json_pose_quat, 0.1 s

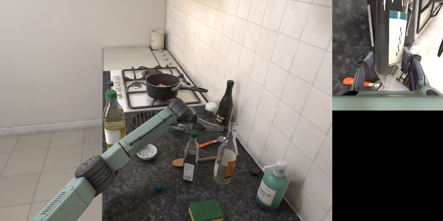R 858 580 966, 46 55 -70, 34 61 71, 66. Base. Camera 503 -248 1581, 23 82 -52, 97 -25 3
{"arm": {"position": [0.858, 0.580, 0.966], "rotation": [0.159, 0.256, 0.884, 0.356], "gripper": 0.066}, "base": [0.000, 0.000, 0.000]}

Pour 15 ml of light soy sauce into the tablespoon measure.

{"arm": {"position": [0.857, 0.579, 0.967], "rotation": [0.152, 0.260, 0.883, 0.361], "gripper": 0.056}}
